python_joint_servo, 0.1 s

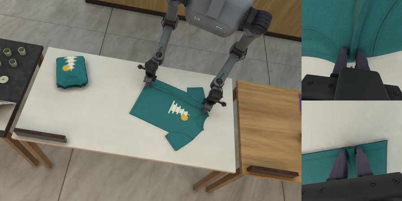R joints -22 0 -7 104 17 -82 -99, 295 -221 15, 0 0 -100, -100 1 0, 22. L joints -21 1 -9 104 18 -82 -100, 300 216 15, 1 0 -100, -100 0 -1, 22. Torso joints 665. Base. Camera 1258 23 1555, -48 -10 -87, -40 91 12
right.servo_j([-0.381, 0.006, -0.125, 1.820, 0.289, -1.432, -1.730])
right.gripper.move(0.022)
left.servo_j([-0.366, 0.011, -0.148, 1.809, 0.317, -1.431, -1.748])
left.gripper.move(0.022)
torso.move(0.665)
base.move(0.000, 0.000, 0.000)

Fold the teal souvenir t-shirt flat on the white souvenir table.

right.servo_j([-0.379, 0.009, -0.129, 1.813, 0.291, -1.430, -1.727])
right.gripper.move(0.019)
left.servo_j([-0.369, 0.007, -0.144, 1.806, 0.315, -1.424, -1.750])
left.gripper.move(0.019)
